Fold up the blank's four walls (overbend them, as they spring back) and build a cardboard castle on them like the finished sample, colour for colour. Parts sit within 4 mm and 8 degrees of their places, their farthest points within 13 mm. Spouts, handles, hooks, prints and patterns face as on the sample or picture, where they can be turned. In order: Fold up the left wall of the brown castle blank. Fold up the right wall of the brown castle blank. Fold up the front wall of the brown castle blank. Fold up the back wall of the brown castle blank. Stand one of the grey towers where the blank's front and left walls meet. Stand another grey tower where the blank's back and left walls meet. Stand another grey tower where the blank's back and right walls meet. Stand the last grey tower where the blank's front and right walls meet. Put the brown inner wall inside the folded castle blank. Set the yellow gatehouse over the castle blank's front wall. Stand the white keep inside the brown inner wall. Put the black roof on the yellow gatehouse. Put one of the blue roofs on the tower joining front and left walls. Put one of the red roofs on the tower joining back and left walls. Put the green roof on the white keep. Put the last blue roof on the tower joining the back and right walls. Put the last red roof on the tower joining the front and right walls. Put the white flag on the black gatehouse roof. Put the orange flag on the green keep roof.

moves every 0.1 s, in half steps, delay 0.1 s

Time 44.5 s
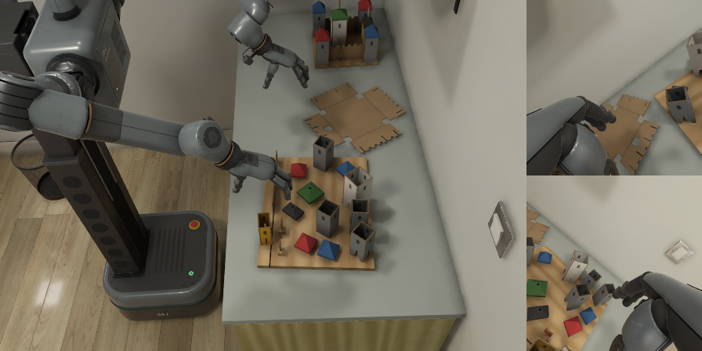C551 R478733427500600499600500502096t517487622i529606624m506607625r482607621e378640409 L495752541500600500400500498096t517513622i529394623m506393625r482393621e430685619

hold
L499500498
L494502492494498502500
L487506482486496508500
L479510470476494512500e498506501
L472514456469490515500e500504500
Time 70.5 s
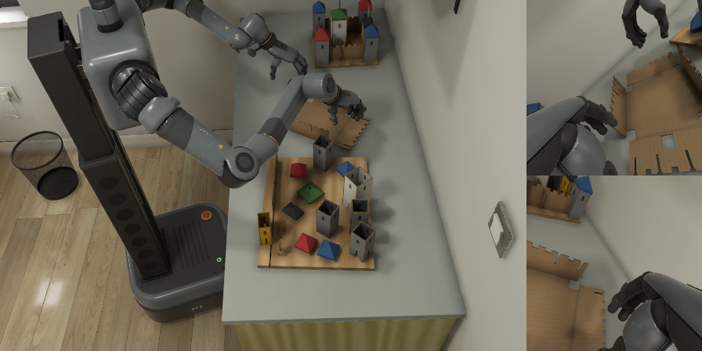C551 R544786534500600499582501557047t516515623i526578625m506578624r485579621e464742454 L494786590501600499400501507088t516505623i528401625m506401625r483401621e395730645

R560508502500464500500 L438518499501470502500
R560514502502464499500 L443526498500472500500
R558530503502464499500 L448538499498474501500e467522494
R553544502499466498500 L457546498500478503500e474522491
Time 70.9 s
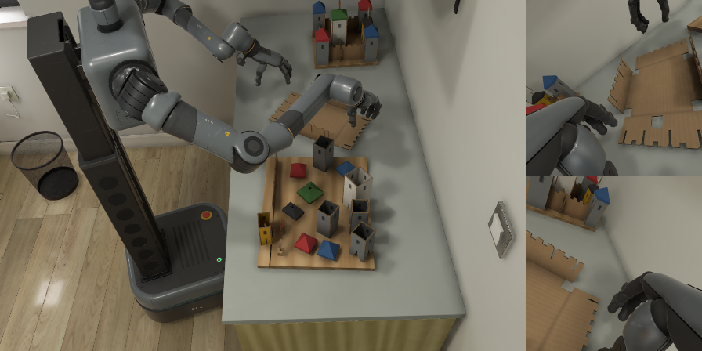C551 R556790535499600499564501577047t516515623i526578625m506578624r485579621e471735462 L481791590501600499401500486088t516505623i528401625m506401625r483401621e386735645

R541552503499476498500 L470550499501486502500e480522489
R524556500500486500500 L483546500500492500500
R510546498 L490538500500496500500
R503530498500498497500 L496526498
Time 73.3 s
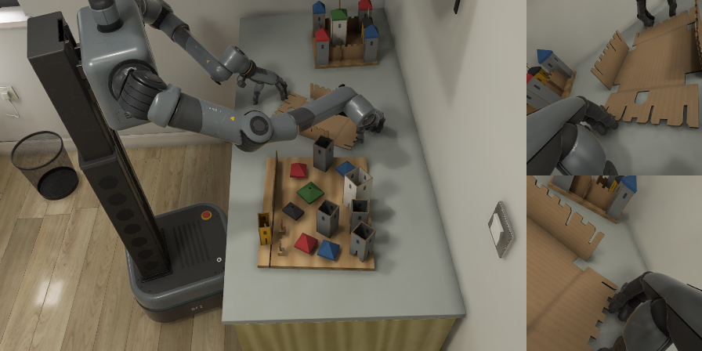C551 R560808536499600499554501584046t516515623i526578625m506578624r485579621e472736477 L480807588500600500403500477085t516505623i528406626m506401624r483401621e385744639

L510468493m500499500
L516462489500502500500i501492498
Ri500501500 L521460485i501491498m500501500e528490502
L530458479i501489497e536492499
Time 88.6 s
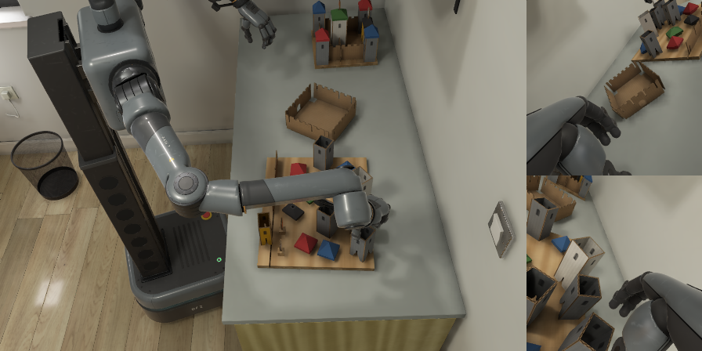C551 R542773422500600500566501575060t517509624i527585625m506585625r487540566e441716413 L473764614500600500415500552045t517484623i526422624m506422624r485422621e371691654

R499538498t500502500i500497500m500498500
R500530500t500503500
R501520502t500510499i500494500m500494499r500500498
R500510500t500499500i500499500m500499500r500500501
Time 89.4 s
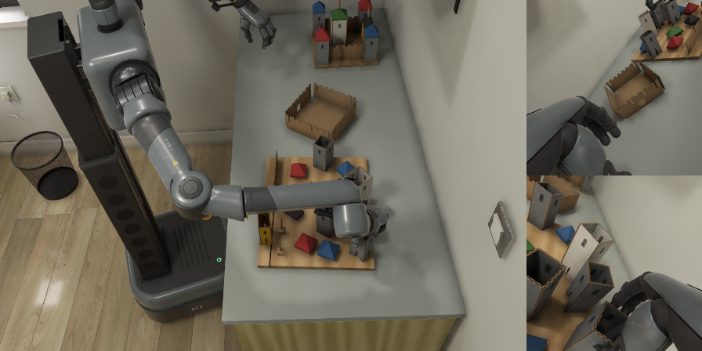C551 R542783422500600500566501575052t517513624i527581625m506581624r487540567e442720414 L473764613500600500415500552045t517484623i526422624m506422624r485422621e371691654

Rt500505500i500495500m500495500
Rt500505500
Rt500504500i500495500m500495500
Rt500499500i500499500m500495500
Rt500503500i500499500m500499500
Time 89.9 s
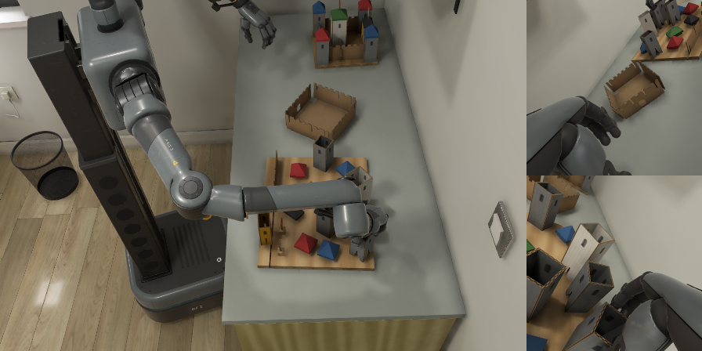C551 R542783422500600500566501575043t517516624i526576625m506576625r487540567e442720414 L473764613500600500415500552045t517484623i526422624m506422624r485422621e371691654

Rt500509499i500497499m500499499r500500498
Rt501515498i500495499m500497499r500500497
R500498500t501513498i500494499m500495499r500500497
R500494500t501513498i499492499m500493499r500500497
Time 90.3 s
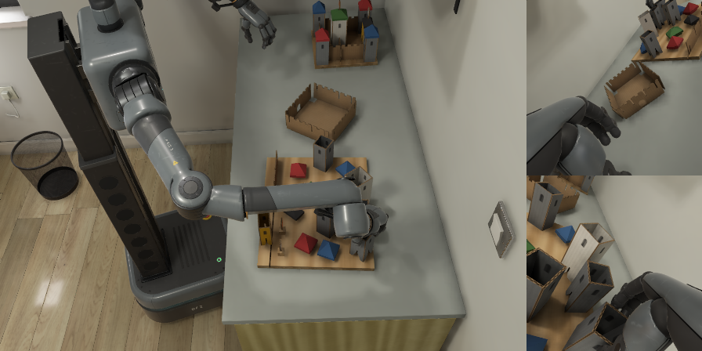C551 R542783422500600500566501575040t517519623i526576624m506576624r487540565e442720414 L473764613500600500415500552045t517484623i526422624m506422624r485422621e371691654

R500488500m500492498r500500497
R498478501r500500497
R498472501r500500497
R500476500
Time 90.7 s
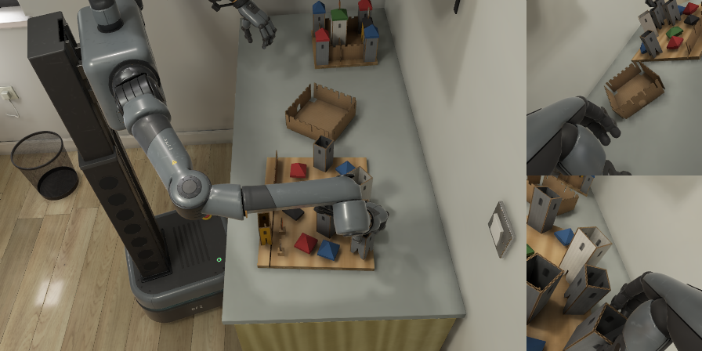C551 R542779422500600500566500575038t517519623i526574624m506574624r487540561e441719414 L473764613500600500415500552045t517484623i526422624m506422624r485422621e371691654

R500484500m500495499r500501497
R500492500
hold
Rr500501499
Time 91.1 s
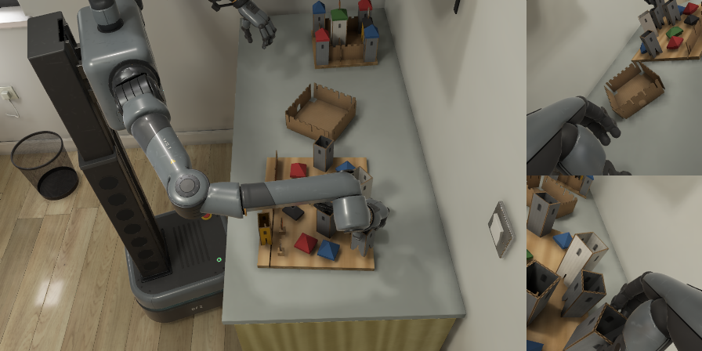C551 R542776422500600500566501575038t517519623i526574624m506574624r487541558e441717413 L473764613500600500415500552045t517484623i526422624m506422624r485422621e371691654

hold
R500498500
R500488500
R500474500
R500452500
R500428500
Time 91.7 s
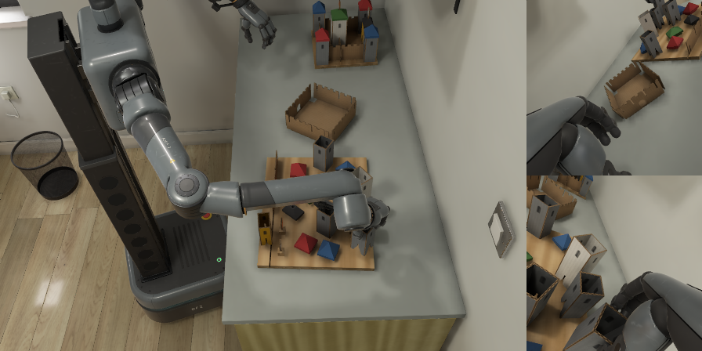C551 R542774422500600500566501575038t517519623i526574624m506574624r487542557e441716413 L473764613500600500415500552045t517484623i526422624m506422624r485422621e371691654

R498408501e498452490
R499396506
R496398522
R494408543
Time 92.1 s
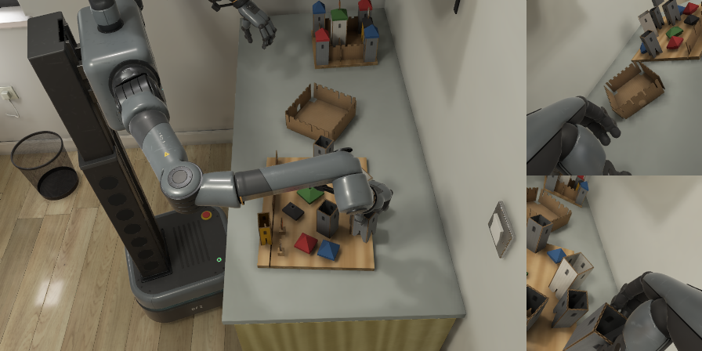C551 R542753423500600500567500575038t517519623i526574624m506574624r487542557e440705410 L473764613500600500415500552045t517484623i526422624m506422624r485422621e371691654

R489436568
R485462591501498502500
R485488604e499486498
R486502605500498500500e503490500
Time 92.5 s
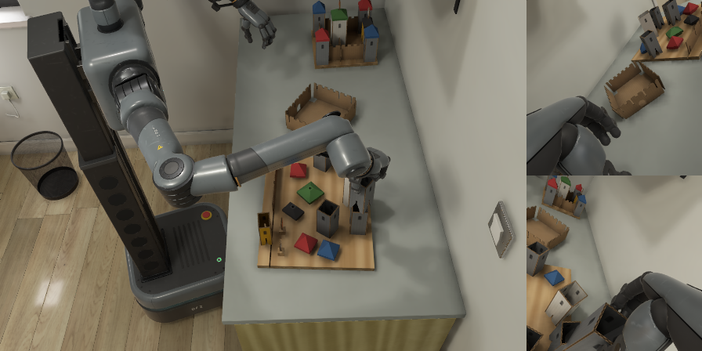C551 R540741436499600500566501575038t517519623i526574624m506574624r487542557e438701410 L473764613500600500415500552045t517484623i526422624m506422624r485422621e371691654

R484510606500498500500e507500503
R484512606e513508505
R484510606503498500500e519512509
R485510608503496500500
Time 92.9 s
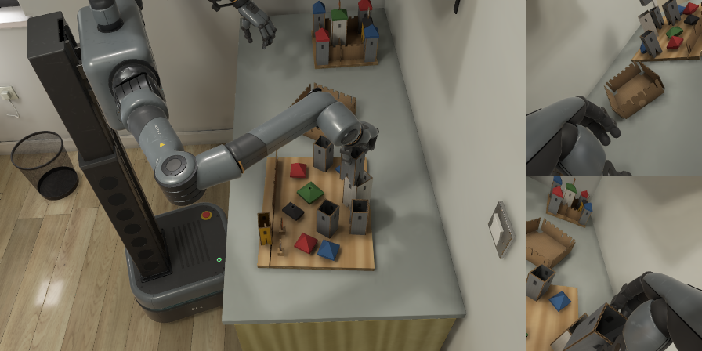C551 R537743459499600499565502576038t517519623i526574624m506574624r487542557e440700410 L473764613500600500415500552045t517484623i526422624m506422624r485422621e371691654

R486510605
R484510606
R484510606502498499500
R485510608
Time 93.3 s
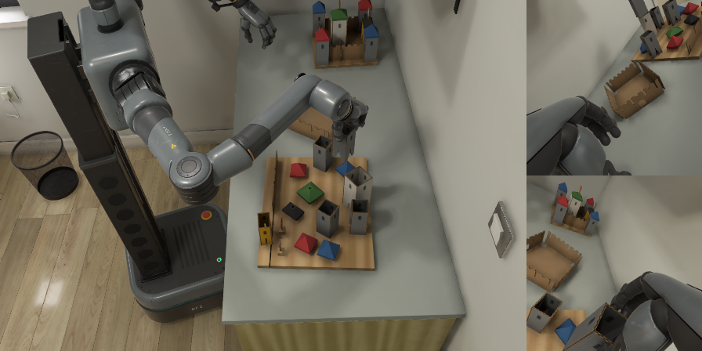C551 R534745485498600500564501577038t517519623i526574624m506574624r487542557e449707416 L473764613500600500415500552045t517484623i526422624m506422624r485422621e371691654

R484510606500498500500
R484510606
R484510606502498499500t502513498r500501499
R485510608502496499500
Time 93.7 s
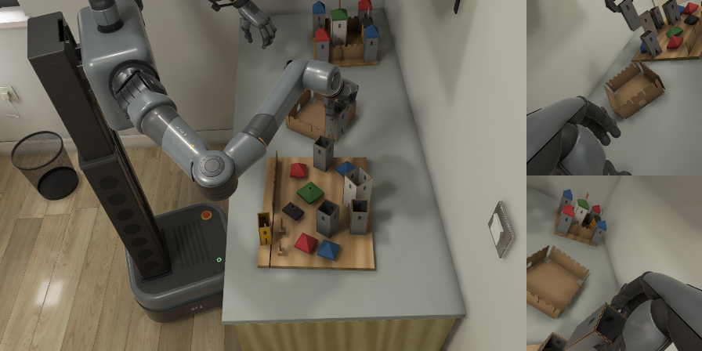C551 R531748508498600499563501578038t517519623i526574624m506574624r487542557e459715425 L473764614500600500415500552045t517484623i526422624m506422624r485422621e371691654

R484510606
R484510606
R484512606503498500500
R484510606
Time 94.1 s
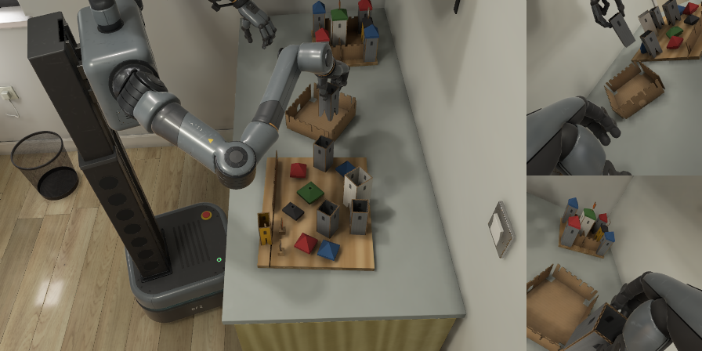C551 R528750528498600500562501579038t517519624i526574624m506574624r486543556e466720436 L473764613500600500415500552045t517484623i526422624m506422624r485422621e371691654

R483510605
R485510604500498500500
R486510605
R484510606502498499500
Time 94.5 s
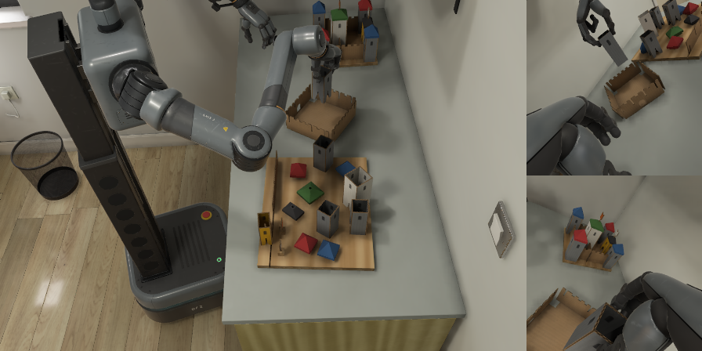C551 R525752554498600500560501580038t517519624i526574624m506574624r486543556e475725457 L473764613500600500415500552045t517484623i526422624m506422624r485422621e371691654

R484510606502498499500
R485510604502498499500
R485514601502498499500e506494586
R485522594502498499500e502494579
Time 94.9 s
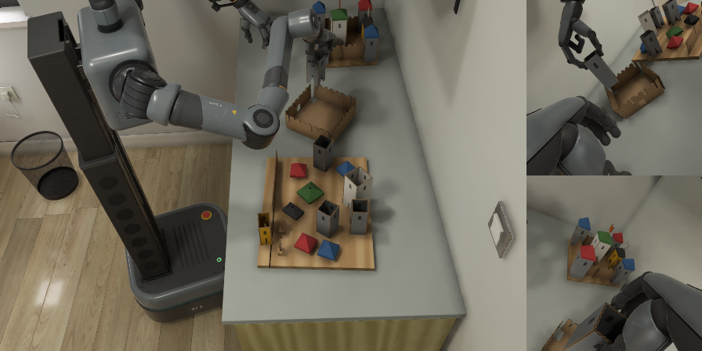C551 R522754574498600500559501580038t517519624i526574624m506574624r486543556e478725472 L473764614500600500415500552045t517484623i526422624m506422624r485422621e371691654

R490538563
R496552529
R500548507
R500532497
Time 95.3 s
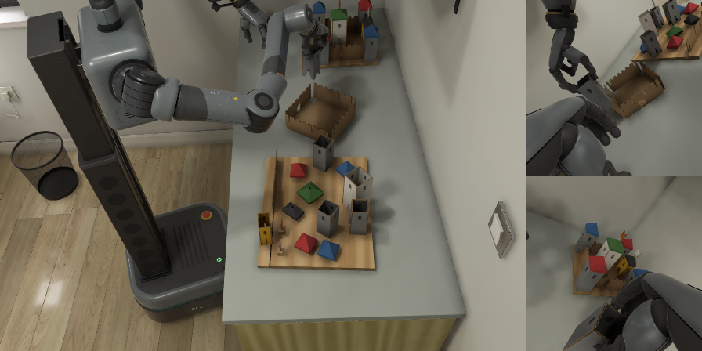C551 R520762589498600500559501581038t517519624i526574624m506574624r486543556e477726484 L473764614500600500415500552045t517484623i526422624m506422624r485422621e371691654

hold
R499506498
hold
R500500500
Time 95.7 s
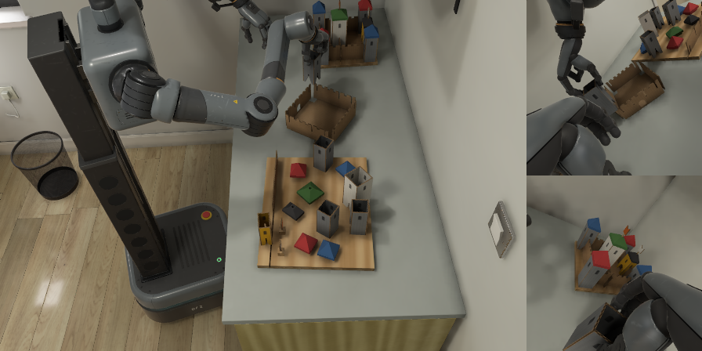C551 R520767588498600501559500581038t517519624i526574624m506574624r486543556e476728484 L473764614500600500415500552045t517484623i526422624m506422624r485422621e371691654

hold
hold
R502498499
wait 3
R499504498
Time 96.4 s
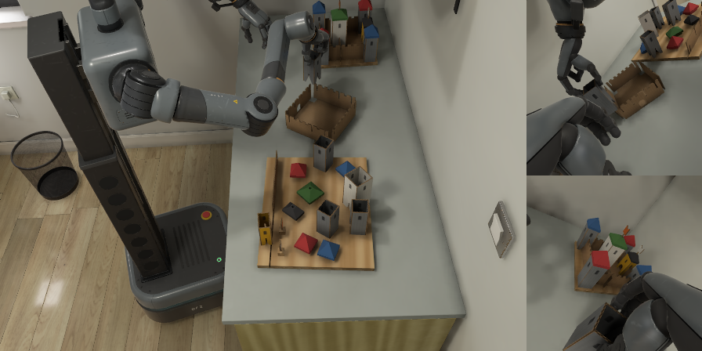C551 R521766588498600501559500581038t517519624i526574624m506574624r486543556e476728484 L473764614500600500415500552045t517484623i526422624m506422624r485422621e371691654

R497510500500498500500
R497516500
R498520501
R500522500
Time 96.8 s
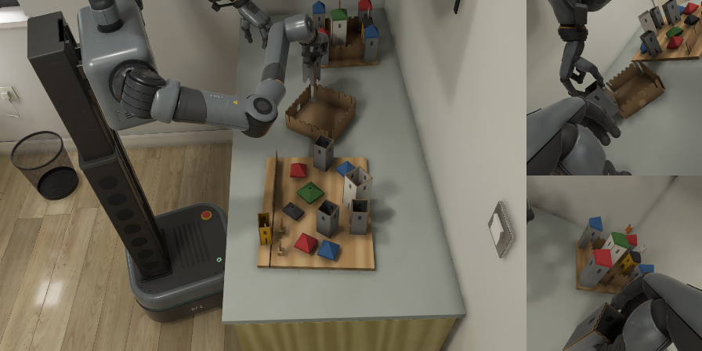C551 R520769588498600501558500581038t517519624i526574624m506574624r486543556e476729484 L473764614500600500415500552045t517484623i526422624m506422624r485422621e371691654

R500522500
R500528500
R500536500
R498540501
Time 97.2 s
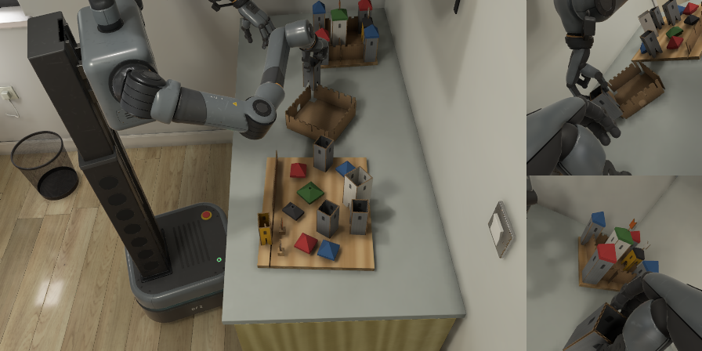C551 R520775588498600501558500581038t517519624i526574624m506574624r486543556e475731484 L473764614500600500415500552045t517484623i526422624m506422624r485422621e371691654

R498540501500500497500
R498542501
R500540500500500500500
R502532499
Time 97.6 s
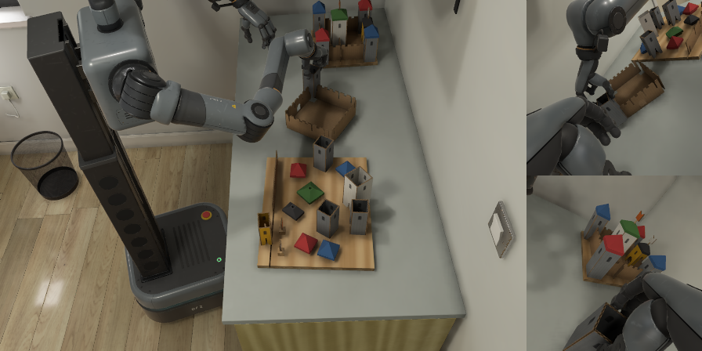C551 R520784589499600501558500582038t517520623i526574624m506574624r486543556e473735485 L473764613500600500415500552045t517484623i526422624m506422624r485422621e371691654

R500524500
R498518501497500500500
R500512503494500499500
hold
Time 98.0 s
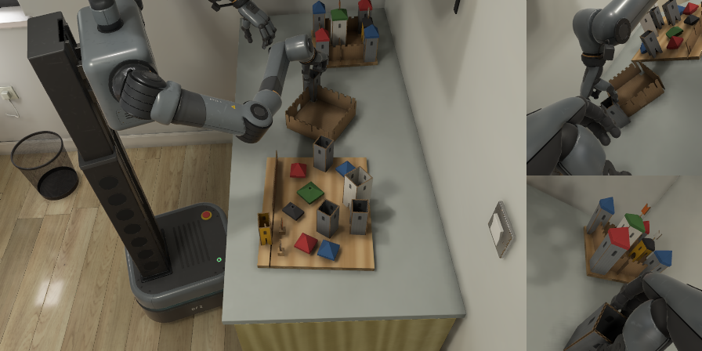C551 R520787589499600499558501582038t517520623i526574624m506574624r486543556e472736486 L473764613500600500415500552045t517484623i526422624m506422624r485422621e371691654

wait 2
Rt500509498i500495499m500496499
Rt500503500i500498500m500498500
Rt500499500i500501500m500501500
Rt500499500
Rt500499500i500502500m500502500
Rt500498500i500502500m500502500
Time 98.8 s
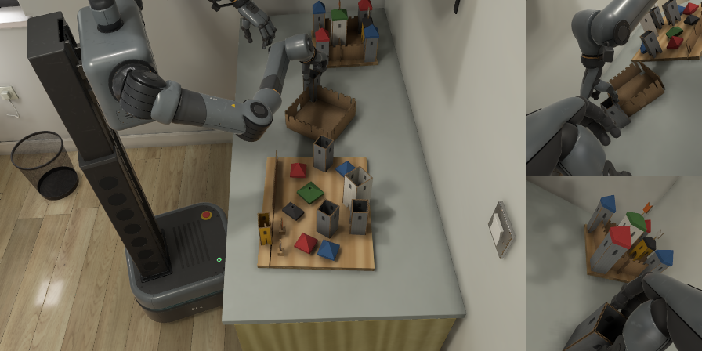C551 R520787589499600498558502582042t517517624i526576624m506576624r486543556e472736487 L473764614500600500415500552045t517484623i526422624m506422624r485422621e371691654

Rt500494500i501506500m500506500r500499502
R500500500t500492500i501508500m500508500r500499505
Rt500495500i501505500m500505500r500499505
Rr500499505
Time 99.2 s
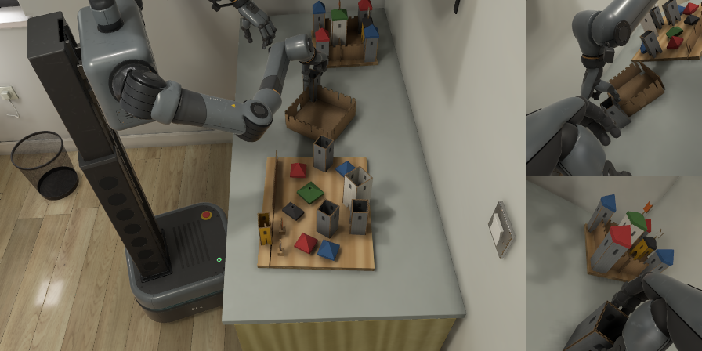C551 R520788589499600498558502582055t517511624i527583625m506583624r487542560e472736487 L473764614500600500415500552045t517484623i526422624m506422624r485422621e371691654

R500498500t500498500i500501500m500501500r500499505
R500488500i500502500m500502500r500499505
R499476498
R500458490500502500500i500501500
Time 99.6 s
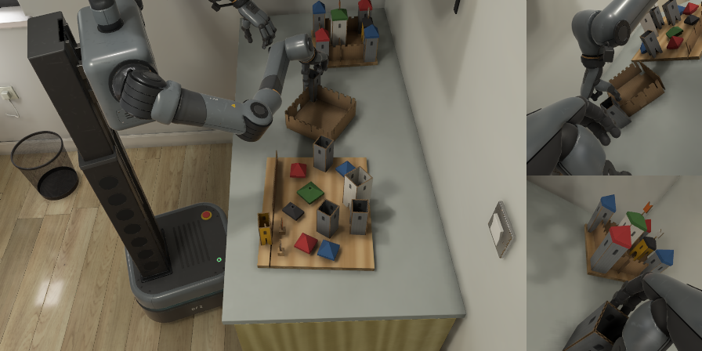C551 R520786589499600498558502582059t517509624i527585625m506585624r487541566e472735486 L473764614500600500415500552045t517484623i526422624m506422624r485422621e371691654

R504444478500504500500t500501500i500499500m500499500e516478477
R508440455500510500500t500506500i500497500m500498500r500500499
R512446430500516500500t500501500i500499500m500499500r500499500
R515466409500518500500r500500501
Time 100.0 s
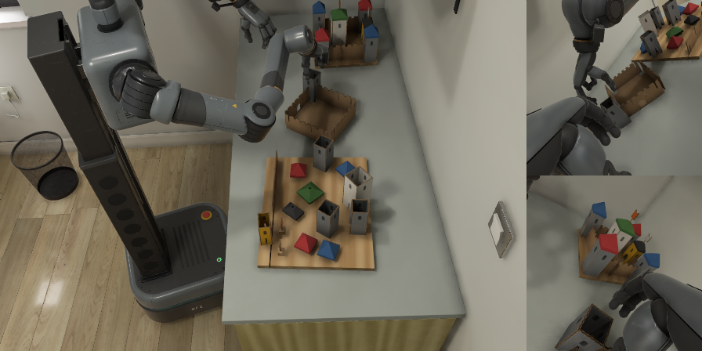C551 R521776584500600498561502579057t517510624i527584625m506584624r487540566e475732481 L473764614500600500415500552045t517484623i526422624m506422624r485422621e371691654

R517482398498520501500r500500501
R518492393498522501500
R518494390500524500500e484498414
R518494390500524500500e479492414
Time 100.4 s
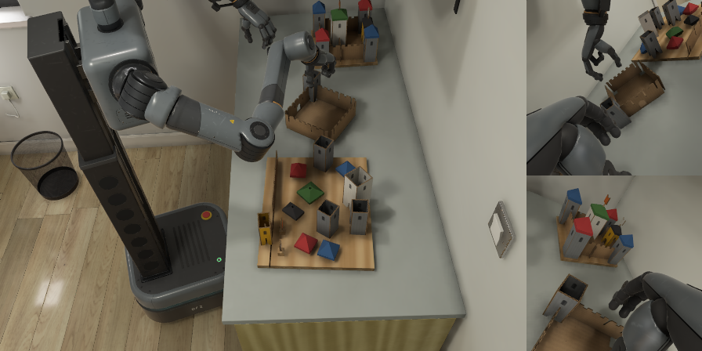C551 R524771560500600498574501568057t516510624i527584625m506584624r487540567e472732459 L473764613500600500415500552045t517484623i526422624m506422624r485422621e371691654

R519494391498524501500e475490420
R519494391498524501500
R518496393500522500500
R518494393500522500500
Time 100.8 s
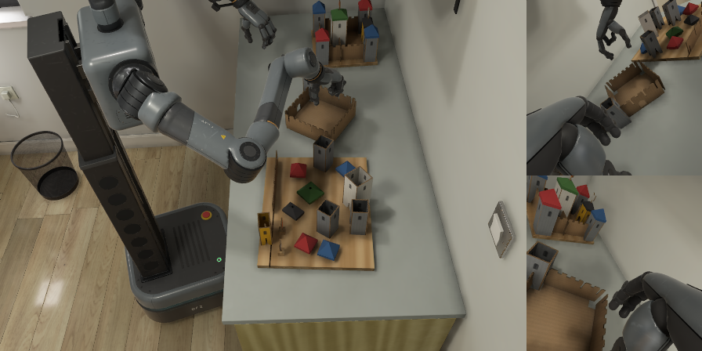C551 R528769537499600499584501554057t516510624i527584625m506584624r487540567e465730442 L473764613500600500415500552045t517484623i526422624m506422624r485422621e371691654

R516494391498522501500
R516494391498524501500
R518494393500524500500e462468439
R519494391500524500500e462462441
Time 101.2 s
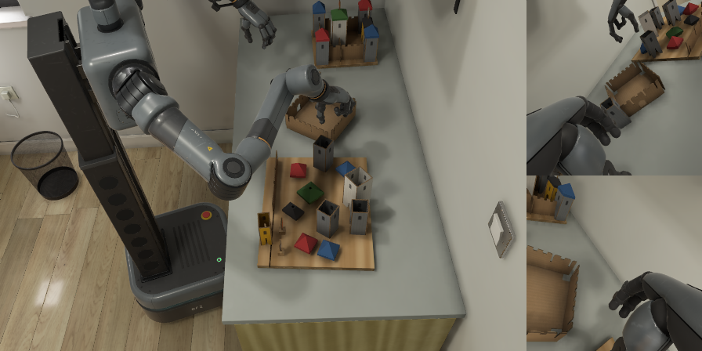C551 R531768516499600499591501541057t516510624i527584625m506584624r487540567e459727431 L473764613500600500415500552045t517484623i526422624m506422624r485422621e371691654

R518494393500522500500
R518494393500522500500
R518494393499522498500
R519494391498524501500
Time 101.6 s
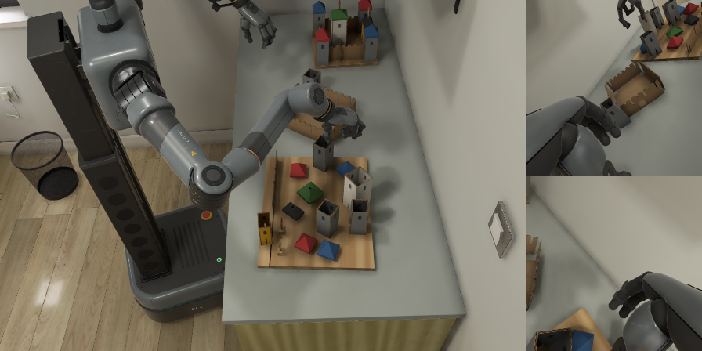C551 R535767490499600500597501522057t516510624i527584625m506584624r487540567e448717417 L473764613500600500415500552045t517484623i526422624m506422624r485422621e371691654

R519494391498524501500
R518494393500524500500e469452473
R518494393500522500500
R518494390500522500500
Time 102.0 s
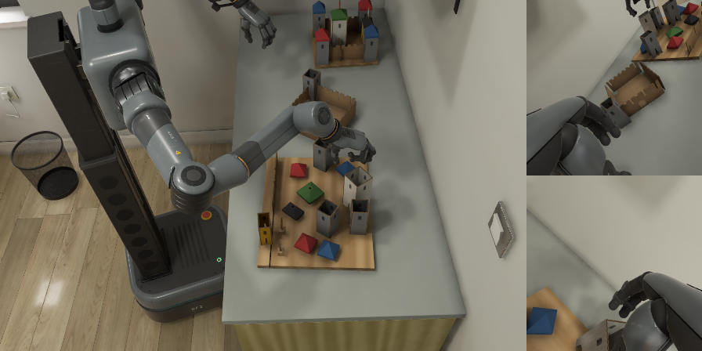C551 R538765470499600499600501507057t516510624i527584625m506584624r487540567e442710412 L473764613500600500415500552045t517484623i526422624m506422624r485422621e371691654

R517496395500522500500
R513510418499518498500
R509524443499512498500
R505528472500508500500
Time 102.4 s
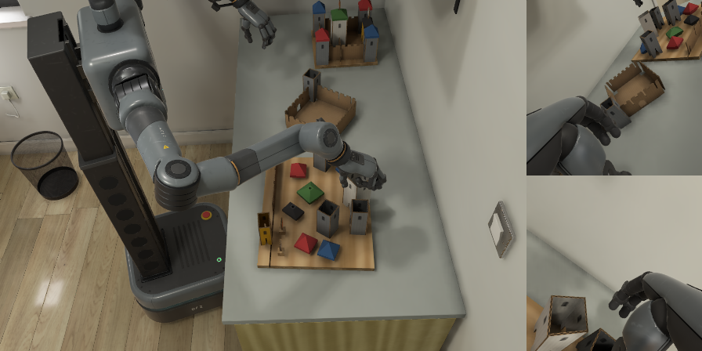C551 R541765448500600500600500492057t516510624i527584625m506584624r487540567e437703409 L473764613500600500415500552045t517484623i526422624m506422624r485422621e371691654

R503524490
R502514499
hold
R498500501
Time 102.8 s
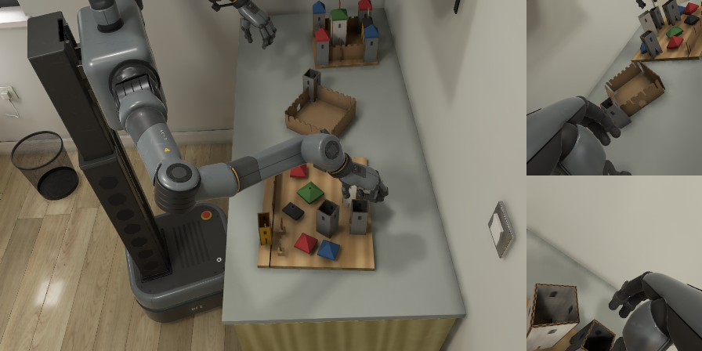C551 R542770444500600500599500488057t516510624i527584625m506584624r487540567e436705409 L473764613500600500415500552045t517484623i526422624m506422624r485422621e371691654

hold
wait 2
R500508500
R498516501
R497528500
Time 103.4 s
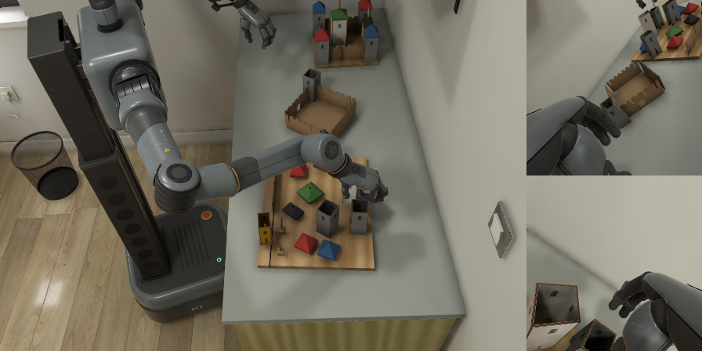C551 R542771445500600500599500489057t516510624i527584625m506584624r487540567e436706409 L473764614500600500415500552045t517484623i526422624m506422624r485422621e371691654

R499538498
R500542500498502501500
R500538500t500503500i500497500m500497500
R500530500499500498500t500504500i500498500m500498500r500500499
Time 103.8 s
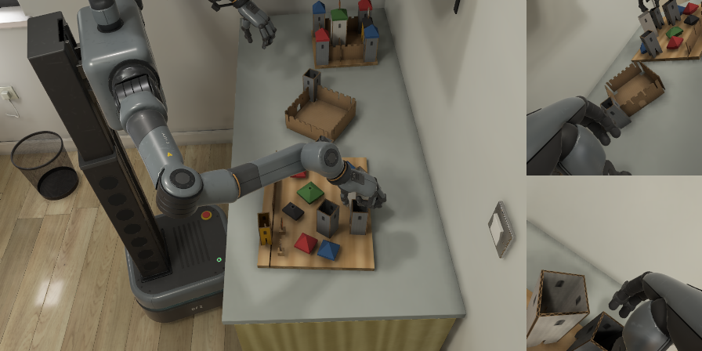C551 R541779445499600499599501488057t516510624i527584625m506584624r487540567e437712410 L473764613500600500415500552045t517484623i526422624m506422624r485422621e371691654

R500520500t500502500i500498500r500500499
R498510501t500503500i500498500m500498500
R500502500t501500500i500499500m500499500r500500501
Rt500499500r500500501
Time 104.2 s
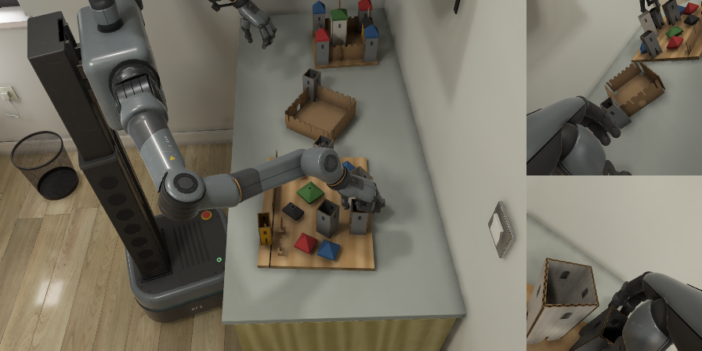C551 R541783444500600499599500488052t517513624i527581625m506582624r487540566e437714410 L473764613500600500415500552045t517484623i526422624m506422624r485422621e371691654

Rt500499500
Rt500502500i500497500m500497500
Rt500505500i500495500m500495500
Rm500495500
Rt500504500i500495500m500495500
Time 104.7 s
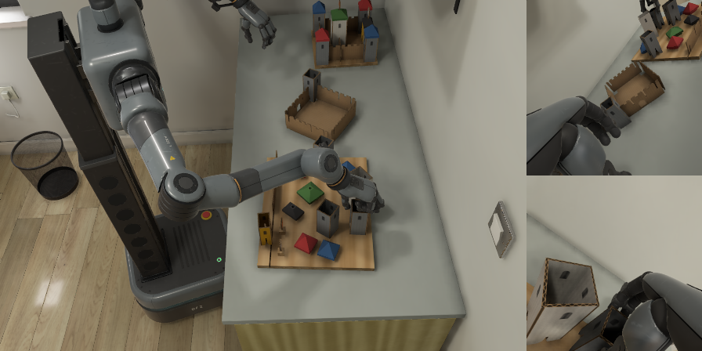C551 R541783444500600499599500488045t517516624i526577625m506577624r487540567e437714410 L473764613500600500415500552045t517484623i526422624m506422624r485422621e371691654

Rt500499500i500495500m500500501
Rt500504500i500499500m500499500r500500499
Rt501510499i500498500m500497499r500500497
Rt501515498i500496499m500494498
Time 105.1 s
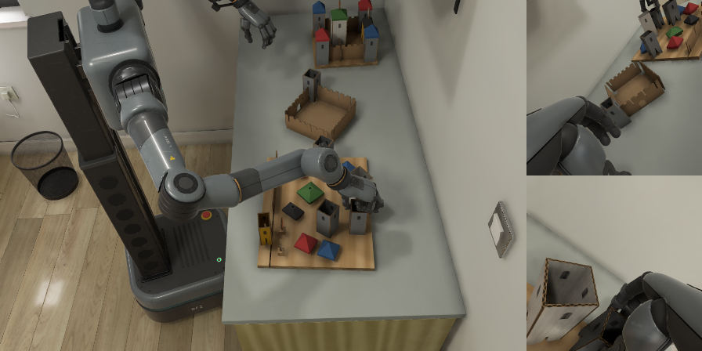C551 R541783444500600499599500488043t517516624i526575625m506576625r487540566e437714410 L473764613500600500415500552045t517484623i526422624m506422624r485422621e371691654

Rt501513498r500500497
R500494500t501513498i499492499m500492498r500500497
R500488500r500500497
R499478498r500500497
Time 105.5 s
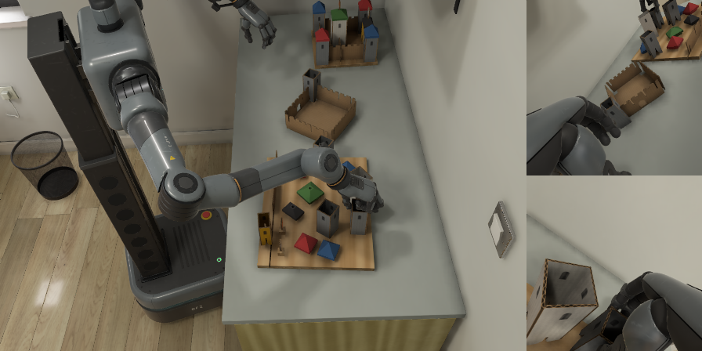C551 R541782444500600499599500488039t517519624i526574625m506574624r487540562e437714410 L473764613500600500415500552045t517484623i526422624m506422624r485422621e371691654

R499472498r500500497
R498476501e503478498
R500484500t500513498r500501497
R500492500
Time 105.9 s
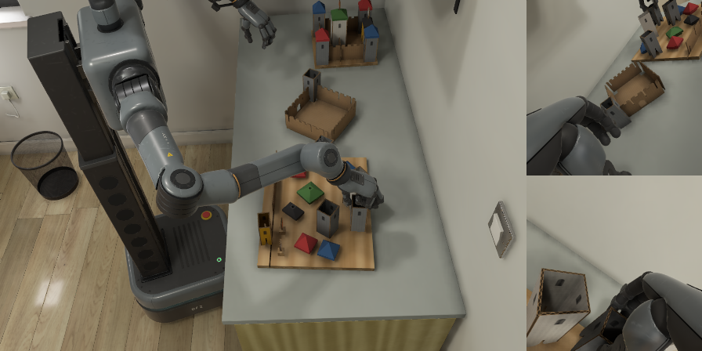C551 R541777444500600499599500488038t517519624i526574625m506574624r487540559e437710409 L473764613500600500415500552045t517484623i526422624m506422624r485422621e371691654

hold
Rt501513498r500501499
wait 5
R498500501
hold
hold
hold
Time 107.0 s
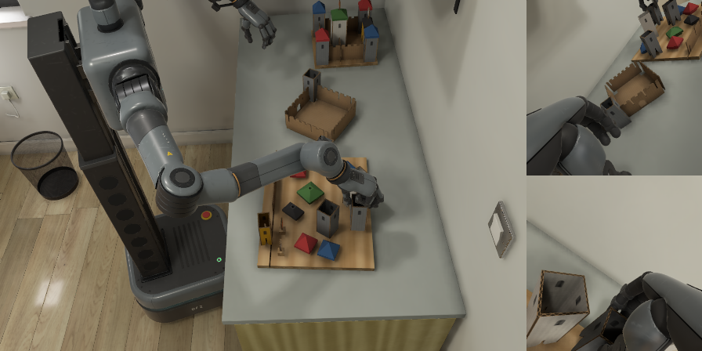C551 R541777444500600499599500488038t516519624i526573625m506574624r487542557e436709409 L473764613500600500415500552045t517484623i526422624m506422624r485422621e371691654

R500490500
R500476500
R500452500
R500432500
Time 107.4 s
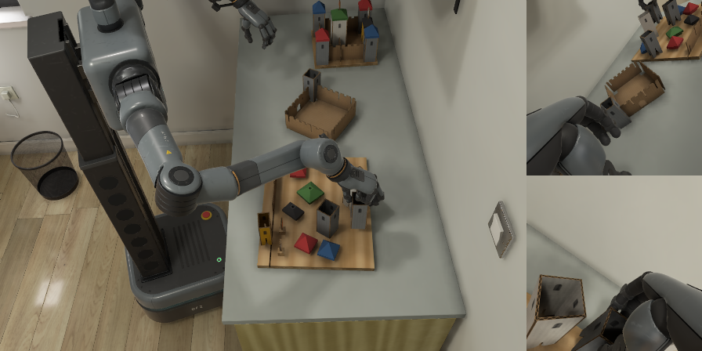C551 R541773444500600499599500488038t516519624i526573625m506574624r487542557e436708409 L473764613500600500415500552045t517484623i526422624m506422624r485422621e371691654

R500410500t502513498m500495499r500501500
R499400506501498502500
R500396517501496502500
R503400532500492500500
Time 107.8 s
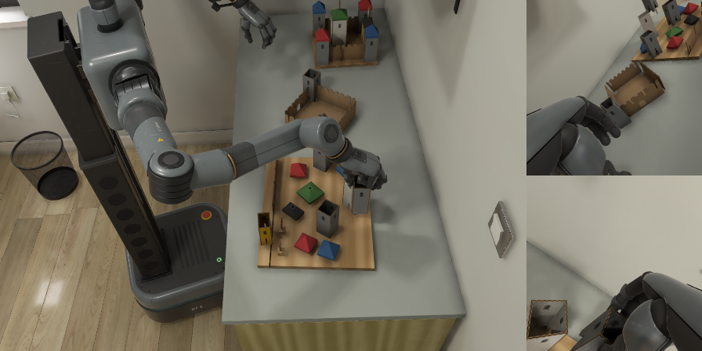C551 R541754445500600499599500489038t517519624i526574625m506574624r486543557e436696408 L473764613500600500415500552045t517484623i526422624m506422624r485422621e371691654

R505416555498486501500
R507438576498480501500
R509466594500476500500
R511490602500474500500
